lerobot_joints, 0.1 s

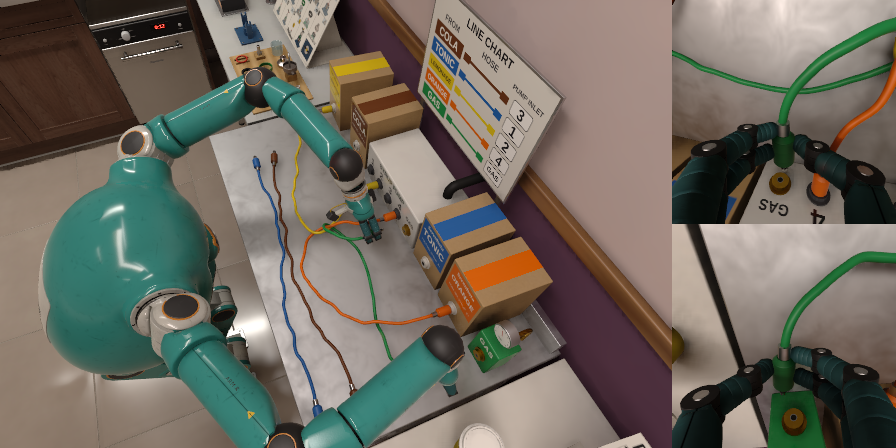R joints 98 96 -67 89 97 -79 -70, 560 -468 61, 22 -1 -98, 5 100 0, 14, tips 0 -17 144, 12 14 146, -12 15 146. L joints 136 34 -91 82 104 -67 -13, 551 -99 85, 20 -22 -95, 1 97 -23, 13, tips 0 16 144, 12 -13 146, -12 -15 146. Torso joints 373. Base. Camera 263 -603 995, 20 51 -83, 93 -36 0
{"right_j1.pos": 97.8, "right_j2.pos": 96.4, "right_j3.pos": -66.5, "right_j4.pos": 88.8, "right_j5.pos": 96.8, "right_j6.pos": -78.8, "right_j7.pos": -69.6, "right_grip.pos": 11, "right_thumb_x.pos": 0.0, "right_thumb_y.pos": -16.7, "right_thumb_z.pos": 144.2, "right_index_x.pos": 11.5, "right_index_y.pos": 13.6, "right_index_z.pos": 145.5, "right_middle_x.pos": -11.5, "right_middle_y.pos": 15.0, "right_middle_z.pos": 145.6, "left_j1.pos": 135.6, "left_j2.pos": 34.4, "left_j3.pos": -91.1, "left_j4.pos": 82.3, "left_j5.pos": 103.7, "left_j6.pos": -66.5, "left_j7.pos": -13.2, "left_grip.pos": 10, "left_thumb_x.pos": 0.0, "left_thumb_y.pos": 15.7, "left_thumb_z.pos": 144.5, "left_index_x.pos": 11.5, "left_index_y.pos": -12.8, "left_index_z.pos": 145.8, "left_middle_x.pos": -11.5, "left_middle_y.pos": -15.1, "left_middle_z.pos": 146.0, "t1.pos": 373.0, "forward.pos": 0.0, "left.pos": 0.0, "turn_left.pos": 0.0}

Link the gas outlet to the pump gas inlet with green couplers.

{"right_j1.pos": 97.7, "right_j2.pos": 93.7, "right_j3.pos": -66.1, "right_j4.pos": 84.1, "right_j5.pos": 97.2, "right_j6.pos": -78.9, "right_j7.pos": -77.0, "right_grip.pos": 0, "right_thumb_x.pos": 0.0, "right_thumb_y.pos": 3.9, "right_thumb_z.pos": 134.9, "right_index_x.pos": 11.5, "right_index_y.pos": -4.1, "right_index_z.pos": 137.5, "right_middle_x.pos": -11.5, "right_middle_y.pos": -2.9, "right_middle_z.pos": 137.9, "left_j1.pos": 132.5, "left_j2.pos": 32.3, "left_j3.pos": -90.8, "left_j4.pos": 76.9, "left_j5.pos": 102.4, "left_j6.pos": -64.9, "left_j7.pos": -19.1, "left_grip.pos": 0, "left_thumb_x.pos": 0.0, "left_thumb_y.pos": -13.2, "left_thumb_z.pos": 128.5, "left_index_x.pos": 11.5, "left_index_y.pos": 12.5, "left_index_z.pos": 132.6, "left_middle_x.pos": -11.5, "left_middle_y.pos": 11.2, "left_middle_z.pos": 132.6, "t1.pos": 373.0, "forward.pos": 0.0, "left.pos": 0.0, "turn_left.pos": 0.0}
